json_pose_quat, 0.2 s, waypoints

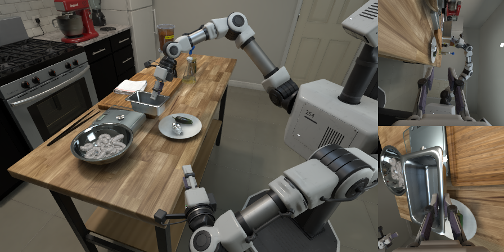R 602 -511 127, 47 15 -87, -67 -58 -46, 11. L 669 -40 112, -25 -96 -11, -2 -10 99, 32. Camera 860 332 596, -37 -72 -59, -89 45 2
{"right": {"position": [0.602, -0.511, 0.127], "rotation": [0.175, -0.868, 0.425, -0.185], "gripper": 0.011}, "left": {"position": [0.669, -0.040, 0.112], "rotation": [0.664, 0.738, -0.092, -0.084], "gripper": 0.032}}

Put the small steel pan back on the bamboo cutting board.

{"right": {"position": [0.617, -0.566, 0.126], "rotation": [0.174, -0.870, 0.420, -0.189], "gripper": 0.000}, "left": {"position": [0.669, -0.040, 0.113]}}
